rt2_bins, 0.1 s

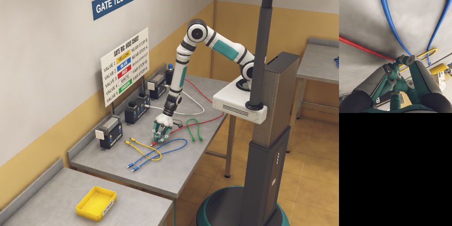R 416 367 878, 7 53 -84, 12 83 54, 20, tips 0 23 109, 14 -4 146, -16 -17 83, 4 -7 128, -13 -4 147. Base. Camera -714 1765 2131, 51 -69 -52, -80 -60 0

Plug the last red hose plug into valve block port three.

0 128 129 125 128 128 128 204 128 128 128 128 128 128 128 128 128 128 128 128 128 128 128 128 128 128
